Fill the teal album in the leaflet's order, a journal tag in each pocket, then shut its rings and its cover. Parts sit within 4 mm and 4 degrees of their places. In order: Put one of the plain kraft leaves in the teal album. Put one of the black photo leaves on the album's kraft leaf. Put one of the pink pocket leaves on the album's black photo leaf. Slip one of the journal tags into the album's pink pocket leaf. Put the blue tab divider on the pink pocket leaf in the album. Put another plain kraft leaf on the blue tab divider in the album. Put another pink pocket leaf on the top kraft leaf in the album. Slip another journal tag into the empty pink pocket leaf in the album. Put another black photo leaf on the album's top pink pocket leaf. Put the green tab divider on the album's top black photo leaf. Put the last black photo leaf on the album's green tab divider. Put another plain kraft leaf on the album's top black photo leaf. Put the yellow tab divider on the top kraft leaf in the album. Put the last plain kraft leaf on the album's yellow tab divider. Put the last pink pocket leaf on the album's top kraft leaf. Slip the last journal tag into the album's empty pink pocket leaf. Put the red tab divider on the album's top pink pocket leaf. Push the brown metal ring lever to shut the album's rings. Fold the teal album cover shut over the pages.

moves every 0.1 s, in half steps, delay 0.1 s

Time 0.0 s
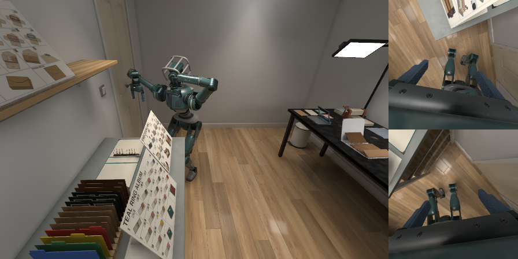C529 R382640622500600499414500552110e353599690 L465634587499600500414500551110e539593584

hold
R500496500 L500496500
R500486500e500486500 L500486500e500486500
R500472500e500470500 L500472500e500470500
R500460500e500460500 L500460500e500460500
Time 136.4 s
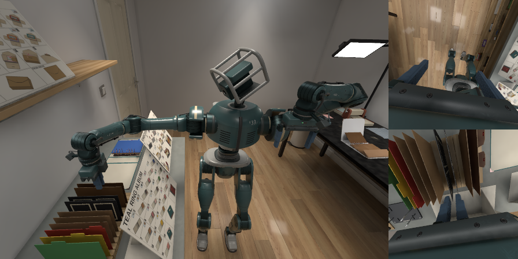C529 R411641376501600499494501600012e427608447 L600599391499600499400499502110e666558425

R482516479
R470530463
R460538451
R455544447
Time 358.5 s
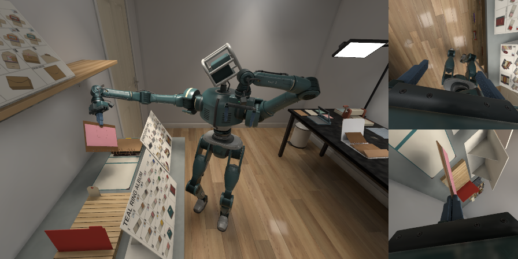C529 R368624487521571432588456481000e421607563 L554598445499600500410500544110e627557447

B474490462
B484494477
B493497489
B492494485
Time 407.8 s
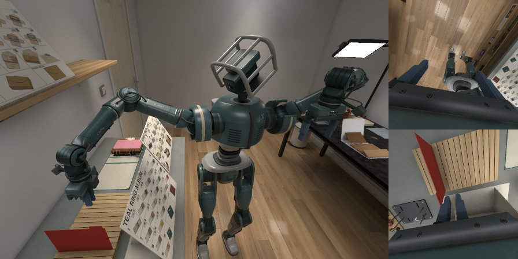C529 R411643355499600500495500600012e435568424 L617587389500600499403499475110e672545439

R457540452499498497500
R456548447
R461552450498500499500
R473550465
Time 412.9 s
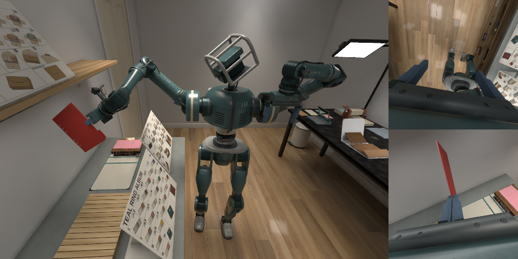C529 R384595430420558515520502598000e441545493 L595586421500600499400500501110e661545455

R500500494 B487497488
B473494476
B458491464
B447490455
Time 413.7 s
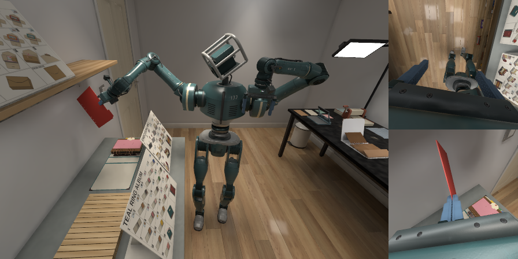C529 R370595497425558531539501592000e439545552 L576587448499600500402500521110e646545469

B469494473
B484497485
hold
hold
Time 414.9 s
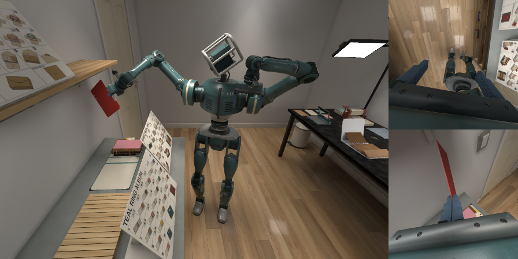C529 R369596521427560534546506588000e441546569 L570587457499600500404499527110e643545473

R502510524450514505500
R503516522442516504500
R503522518438518502500
R503528516436520498500
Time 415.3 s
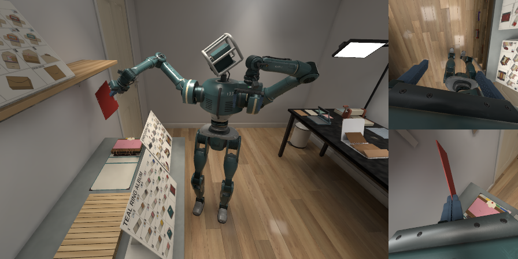C529 R370598526428567517554539574000e443553585 L570587457499600500404499527110e643545473

R503530514436522496500
R505530512438522492500
R505530512439524490500
R505530512441524486500
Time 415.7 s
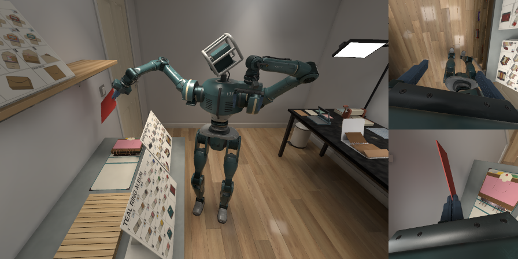C529 R370604528432573495566564539000e447561597 L570587457499600500404499527110e643545473

R505530514441524482500
R505528514441524478500
R505528514443524476500
R505528512444524474500
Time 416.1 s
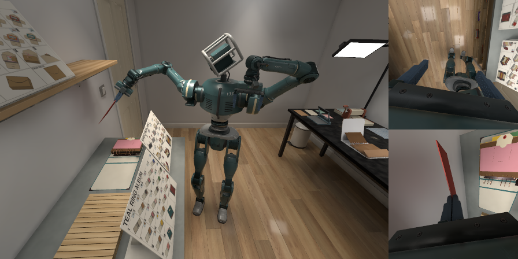C529 R372611531440575473579561497000e451570606 L570587457499600500404499527110e643545473

R507526512446524471500
R507526512448524467500
R507526514450522463500
R507526514450522461500
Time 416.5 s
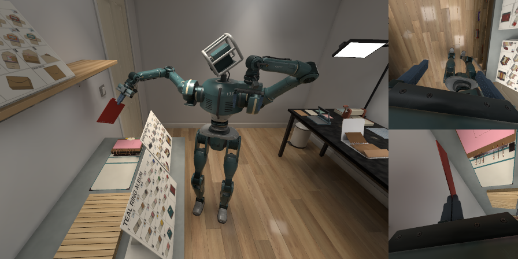C529 R373617534451573452586533462000e455580612 L570587457499600500404499527110e643545473

R507526514452522459500
R507526512457520455500
R507526514459518453500e503550508
R509526515461518451500e498554504
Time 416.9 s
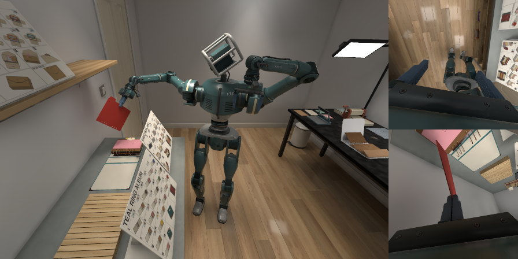C529 R374622537465567434582488444000e456591615 L570587457499600500404499527110e643545473

R509524515461518449500e498546500
R509526515463516448500
R507530514467514448500
R507544514473510450500
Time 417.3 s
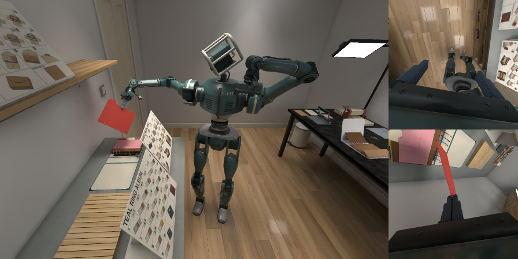C529 R376628540480556420561443445000e456600615 L570587457499600500404499527110e643545473

R507562512477508454500
R505582512481506459500
R505598512484506463500
R505604512486504465500
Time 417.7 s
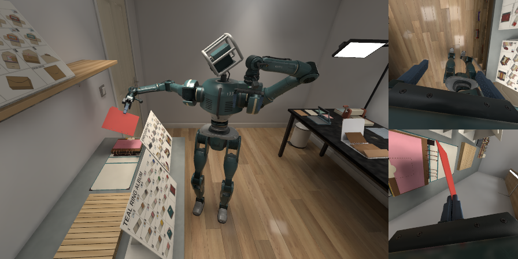C529 R377643543493546412535418454000e453609612 L570587457499600500404499527110e643545473

R505604512488502465500e480556471
R505600512488502467500
R505594510490502469500
R503570508494502476500
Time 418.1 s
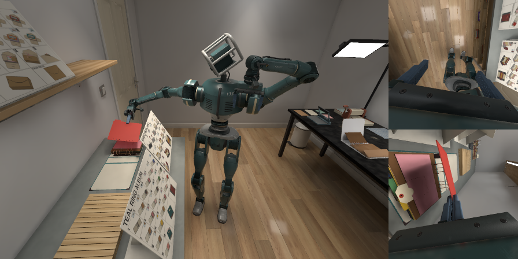C529 R378665546502538408512408462000e447621605 L570587457499600500404499527110e643545473

R502544504497500484500
R502522502
R500508500500500498500
hold
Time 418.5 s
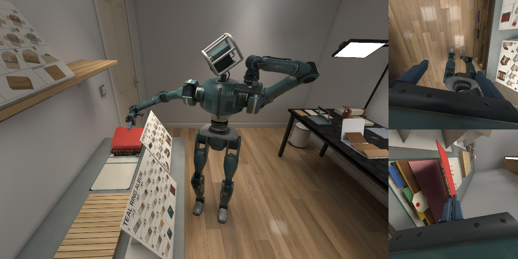C529 R379673546506535407502406465000e445624601 L570587457499600500404499527110e643545473

hold
hold
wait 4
R500502496
R498506494500502500500
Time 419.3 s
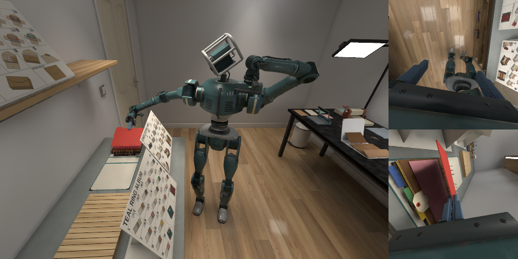C529 R379674546506536407502407465000e445624601 L570587457499600500404499527110e643545473

R497510492
R497514492502502502500
R496516494
R498516496
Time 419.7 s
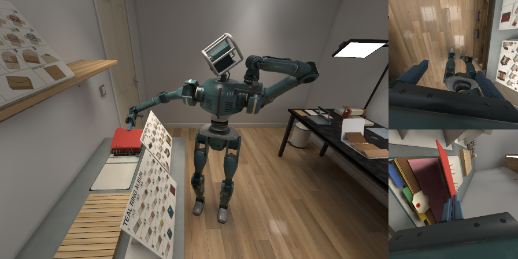C529 R378676544504536407503407464000e444626600 L570587457499600500404499527110e643545473

R500516496
R500516498
R500512500
R500508500e502512494
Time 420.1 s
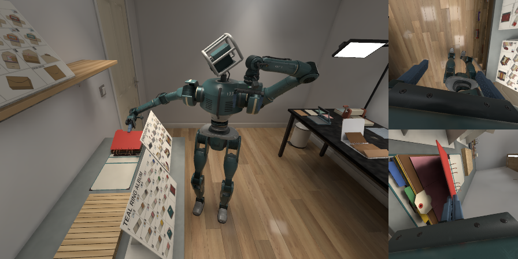C529 R378679544504536407503407464000e444627598 L570587457499600500404499527110e643545473

hold
R500502500
hold
hold
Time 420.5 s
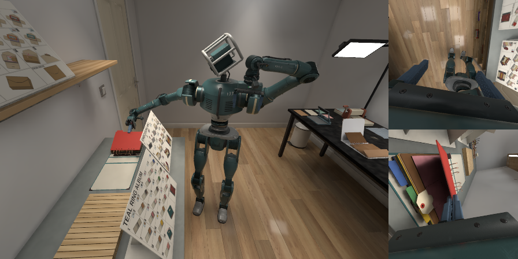C529 R378680544504536407503407464000e444629597 L570587457499600500404499527110e643545473

R500498500500500500512
hold
R500500500
hold
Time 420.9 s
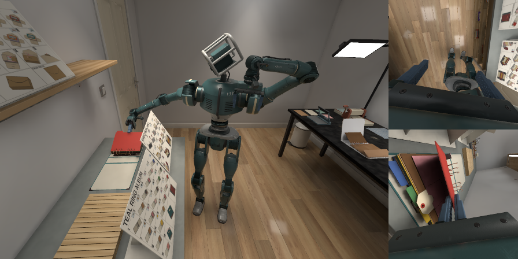C529 R378680544504537407503407464012e444629597 L570587457499600500404499527110e643545473

hold
R500508500502500500500
R500516504506500500500e500508496
R499528508510500499500
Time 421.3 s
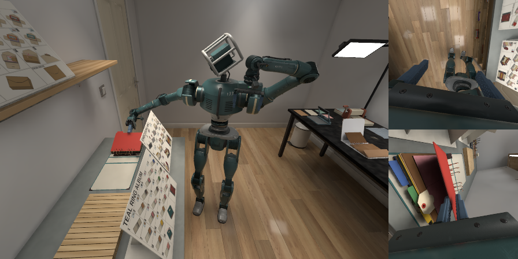C529 R378682544504538408503408462012e444629597 L570587457499600500404499527110e643545473

R499536514512500499500
R499532522512500501500
R500522532510500501500
R500502538
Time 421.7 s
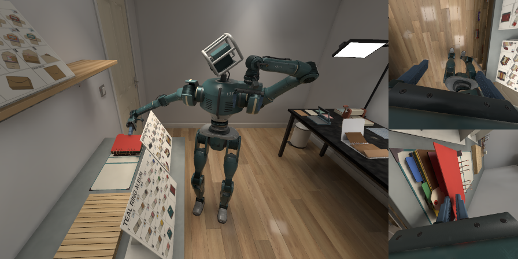C529 R378688549504546411503411454012e443630595 L570587457499600500404499527110e643545473

R498482538
R498458530
R499442516502500500500
R500440494508498499500
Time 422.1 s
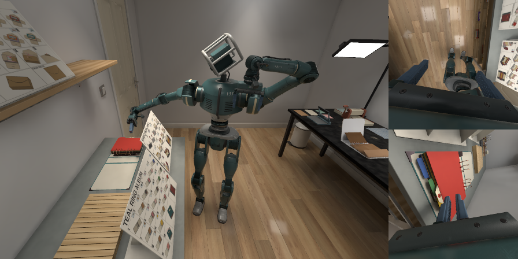C529 R377681555504547412503412453012e444624600 L570587457499600500404500527110e643545473

R502446470516496495500
R506468442531492490500
R507488420543490485500
R508500408549488483500e447438459
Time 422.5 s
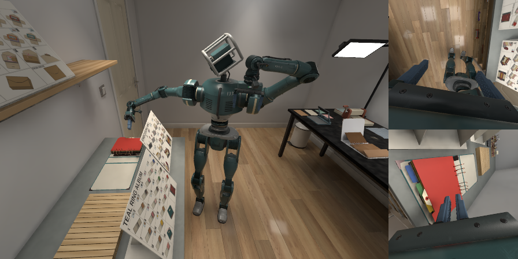C529 R378673544512564424500424435012e440610601 L570587457499600500404500527110e643545473

R510506406551488483500e440446438
R510506406551490485500
R510506406553490487500
R508504408553490487500
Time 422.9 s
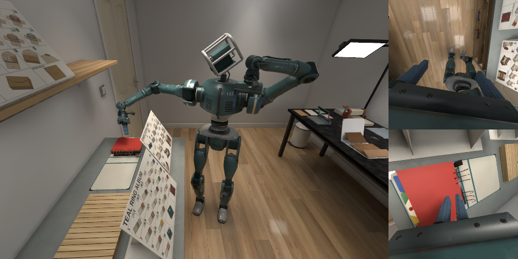C529 R381674524526586455499454411012e427600585 L570587457499600499404500527110e643545473

R508502408553492487500
R508500412553492489500
R507498420547492491500
R506498438536494494500
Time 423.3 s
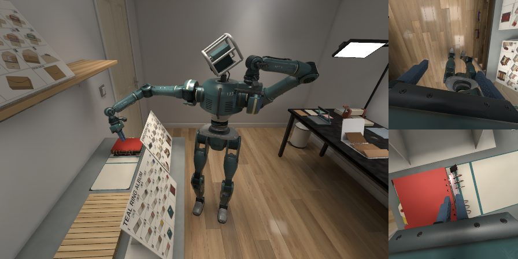C529 R382674505535593491503490401012e418600556 L570587457499600499404500527110e643545473

R503498460524496498500e495498414
R501498482510498499500e499498456
hold
R500502502500500500500
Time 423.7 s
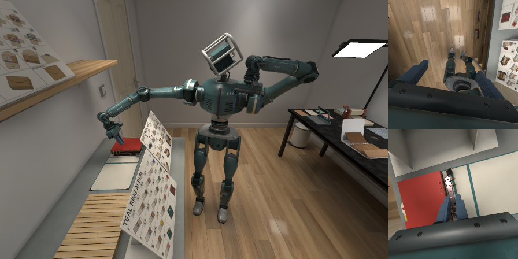C529 R383674499537593502505501400012e418600545 L570587457499600500404499527110e643545473

hold
R500500500500500500520
R508506501
R520512501
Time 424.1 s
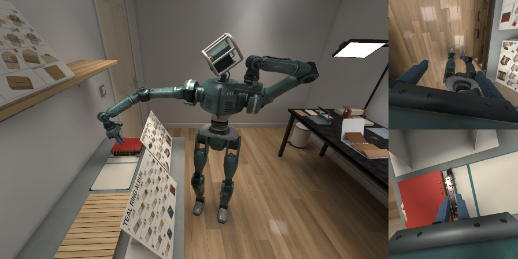C529 R384675499537593502505501400024e418600545 L570587457499600500404499527110e643545473

R536522504
R548530503
R558536504498498498500
R560536502
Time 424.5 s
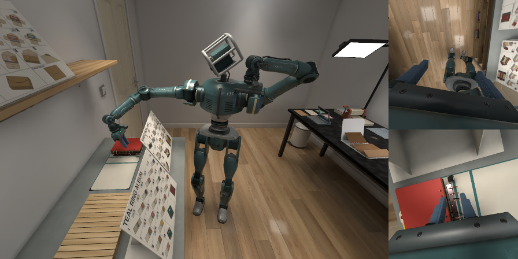C529 R393681500537593502505500400032e418600552 L570587457499600500404499527110e643545473

R558538502
R552538503
R538538502500498500500
R524538502
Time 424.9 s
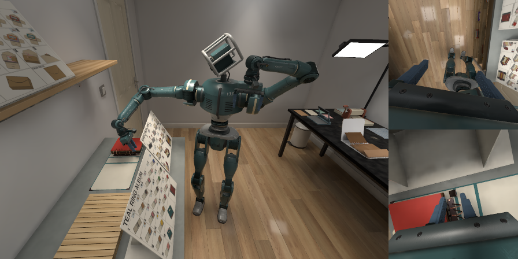C529 R404689501537593502506500400032e418601556 L570587457499600500404499527110e643545473

R510536501
R502534500
R500530500
R500528500
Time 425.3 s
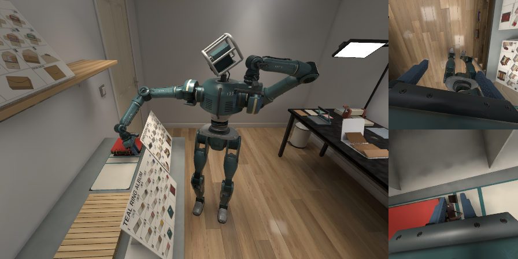C529 R406697500537593502506500400032e418603552 L570587457499600500404499527110e643545473

R498522500
R500514500
R500506500
hold
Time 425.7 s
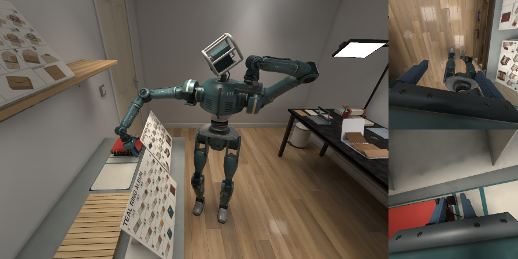C529 R406700501537593502506500400032e418604551 L570587457499600500404499527110e643545473

hold
R500498506500500500494
R499496514
R499494516500500500494
R499494516500500500494
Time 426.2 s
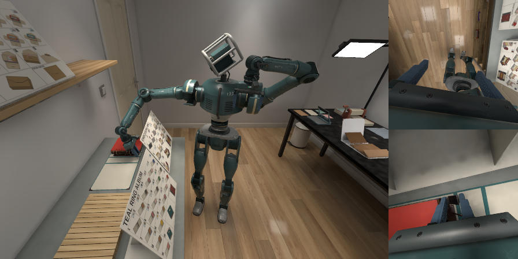C529 R406699502537593502506500400026e418604553 L570587457499600500404499527110e643545473

R499498512
R499502508500500500494
hold
R500500500500500500495
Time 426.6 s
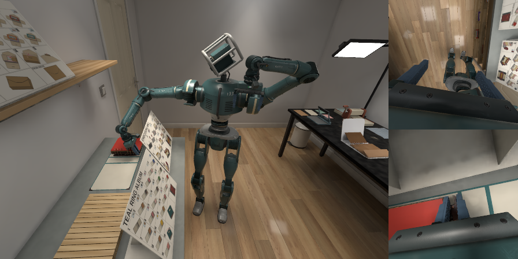C529 R405699504537593502506500400015e418603554 L570587457499600500404499527110e643545473

hold
R500500500500500500497
hold
R500500500500500500497
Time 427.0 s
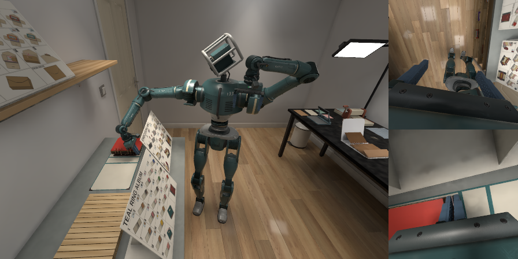C529 R405699504537593502506500400004e418603554 L570587457499600500404499527110e643545473

hold
hold
R500496500498500500500
R500492500496500500500
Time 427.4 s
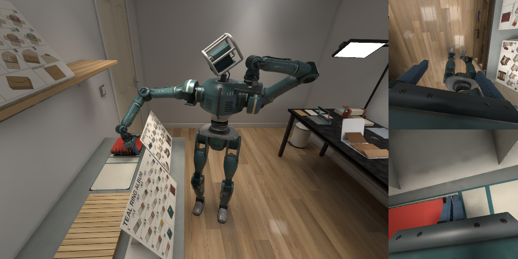C529 R405699504537593502506499400002e418603555 L570587457499600500404499527110e643545473

R500484496492500499500
R501476492488500499500
R501472484486500499500
R502472476486500499500
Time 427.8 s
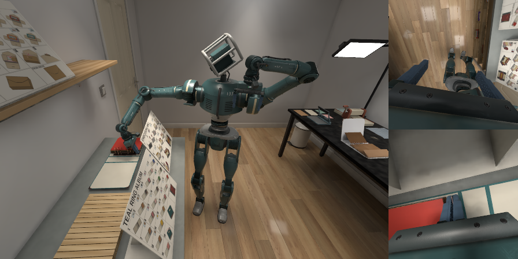C529 R405696504538592497506494400002e418602558 L570587457499600500404500527110e643545473

R502472472486498499500
R500474472486498499500
R499480478488498501500
R501486486
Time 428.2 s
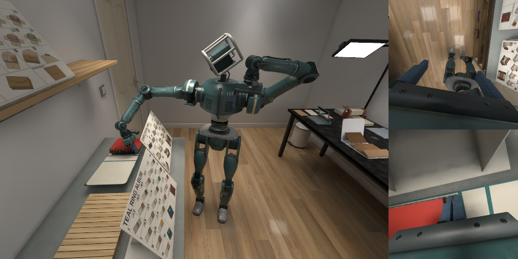C529 R406691498539591489506485401002e418601559 L570587457499600500404500527110e643545473

R500490494496498500500
R500494498
R500496498
hold
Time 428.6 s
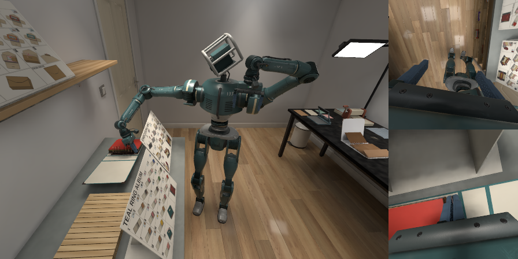C529 R406690497539591487506484402002e418601559 L570587457499600500404500527110e643545473

hold
hold
hold
R502496498
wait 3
R501496492498500502500
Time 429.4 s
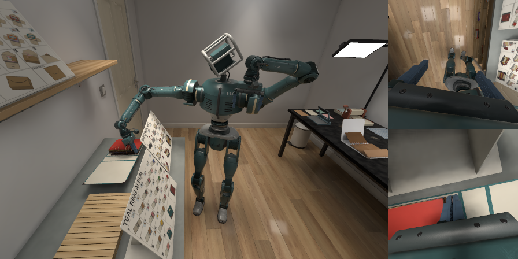C529 R406690497539591487506484402002e418601559 L570587457499600500404500527110e643545473

R501498484
R502498470
R503500460500498500500
R503500452e495502454
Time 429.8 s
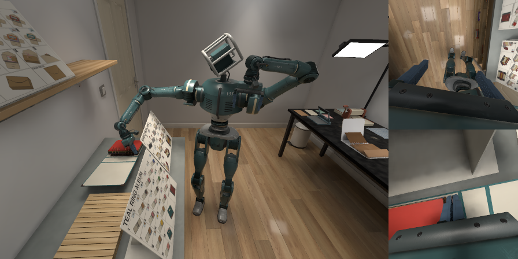C529 R406690491539591488506484401002e418602554 L570587457499600500404500527110e643545473

R503500450500498502500
R501498450
R501500452500498502500
R501500452
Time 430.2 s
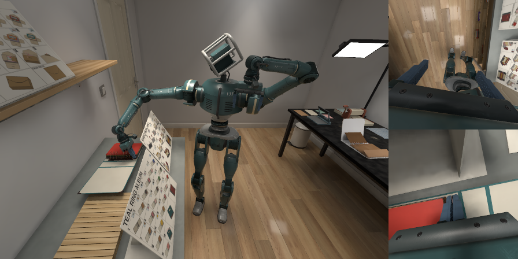C529 R407691481538592489506486401002e418603544 L570587457499600500404500527110e643545473

R503500452500498502500
R503500454
R503500458500500500500
R501502460500500502500
